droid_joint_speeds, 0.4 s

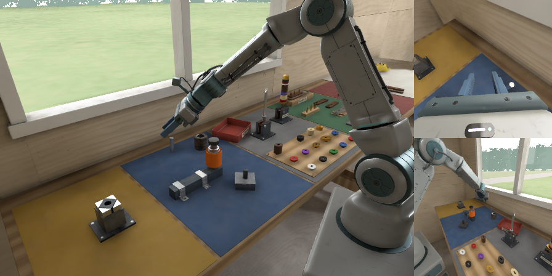R joints 22 29 19 104 -118 -23 -94, 689 26 984, 61 40 -68, 55 -84 0, 40. Torso joints 471. Base. Camera 127 644 1381, 48 -74 -46, -84 -53 -2

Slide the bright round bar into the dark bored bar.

[0.20, 0.25, -0.09, -0.23, -0.04, -0.20, -0.21, 0.64, 0.000, 0.000, 0.000, 0.000]
